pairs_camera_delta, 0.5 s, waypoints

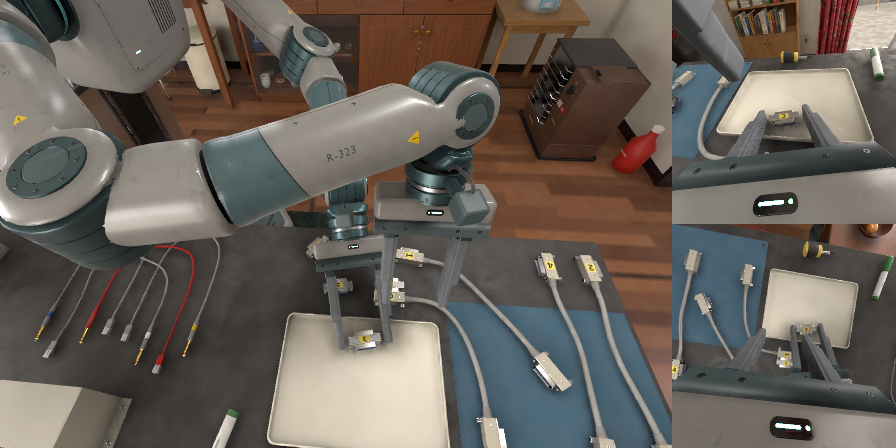R 111 99 461, 1 82 57, -100 -4 7, 67. L 47 189 542, 13 99 -9, -99 12 -5, 67. Camera 573, -4 -58 -81

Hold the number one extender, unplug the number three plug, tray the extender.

R: position x=-1 y=+1 z=+4 | L: position x=+16 y=-47 z=-3 rotation rx=+0.2 ry=+2.3 rz=+3.2
